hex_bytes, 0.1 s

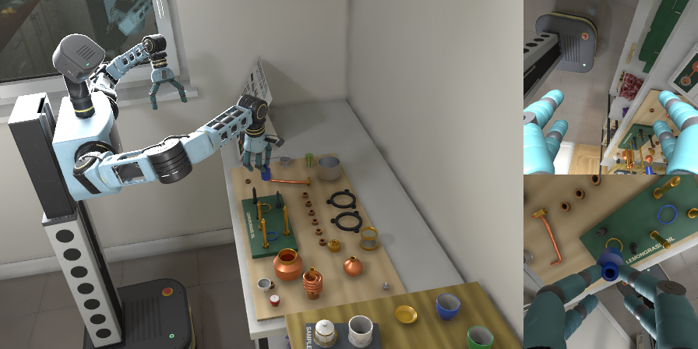R -77 887 1329, 1 99 16, -41 15 -90, 12, tips 19 -15 132, 19 14 132, -19 23 131, -19 -23 131. L -421 852 1743, 13 94 -32, 93 0 38, 99, tips 19 58 131, 19 -57 131, -19 -57 131, -19 57 131. Base. Camera 1110, -4 57 82, 100 8 0

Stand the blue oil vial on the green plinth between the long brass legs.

8AF8CC8257DD80C8A2FFF8008008008008008008008008008008008007FC7FF8008008008001C9800800800800800800800800800800800800800800800
